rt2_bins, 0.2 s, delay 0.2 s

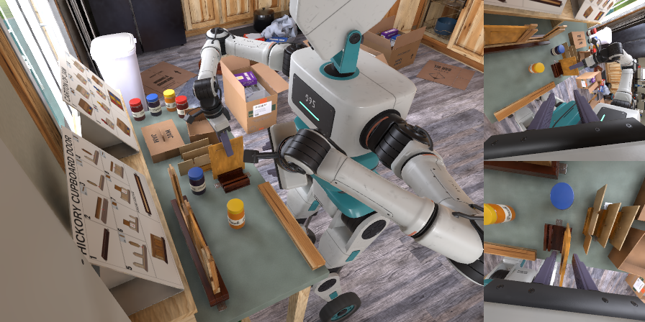R 328 -217 930, -18 4 -98, 2 -100 -4, 40. L 323 112 1155, -11 -70 -71, -11 -70 71, 48. Base. Camera 594 627 1705, -26 -68 -69, -92 39 -4

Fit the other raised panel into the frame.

0 128 128 127 128 129 128 255 128 128 128 128 128 128 160 128 128 128
